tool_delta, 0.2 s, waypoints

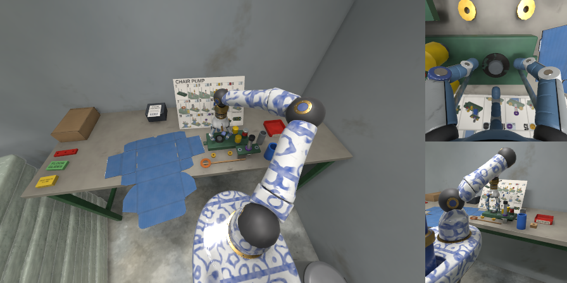R 40 613 535, 0 100 1, -92 0 39, 68, tips 0 -42 146, 36 21 147, -36 21 147. Base. Head -10 51. Camera 678, 0 78 62, 100 0 0

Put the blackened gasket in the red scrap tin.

R500500510499500500501t500500500i501501500m499501500 B500500500 E499499
